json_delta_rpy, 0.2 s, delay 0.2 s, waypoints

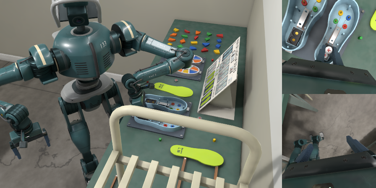R 307 -383 972, -1 0 -100, -2 -100 0, 110. L 316 170 906, 22 31 -93, 82 -58 0, 23. Base. Camera 1137 -343 1850, -66 39 -65, 53 85 -2

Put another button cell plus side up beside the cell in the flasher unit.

{"right": {"position": {"x": -0.5, "y": -0.1, "z": 0.0}, "rotation": {"roll": -0.1, "pitch": -0.2, "yaw": 0.2}}, "left": {"position": {"x": 0.0, "y": 0.0, "z": -26.0}, "grip": 0.16}, "base": {"forward": 0.3, "left": -0.4, "turn_left": 0.0}}
